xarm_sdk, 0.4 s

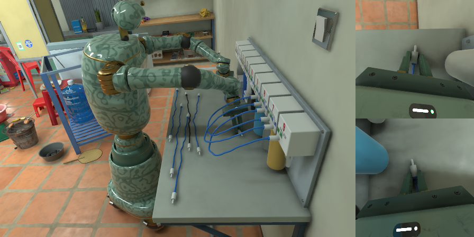R 618 -193 16, 13 -49 -86, -96 -26 1, 14. L 618 322 15, 12 48 -87, 97 -26 -1, 22. Base. Camera 450 -1087 664, -11 84 -53, 99 6 -11
right.set_servo_cartesian([618.5, -192.9, 16.1, 179.6, -30.4, -74.4])
right.set_gripper_position(109)
left.set_servo_cartesian([617.8, 322.3, 15.5, -179.4, -29.6, 74.6])
left.set_gripper_position(174)
base.move(0.0, 0.0, 0.0)

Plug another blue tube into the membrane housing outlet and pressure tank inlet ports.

right.set_servo_cartesian([618.7, -192.7, 15.8, 179.6, -30.4, -74.4])
right.set_gripper_position(0)
left.set_servo_cartesian([617.1, 317.1, 14.8, -179.4, -29.6, 74.6])
left.set_gripper_position(4)
base.move(0.0, 0.1, 0.0)
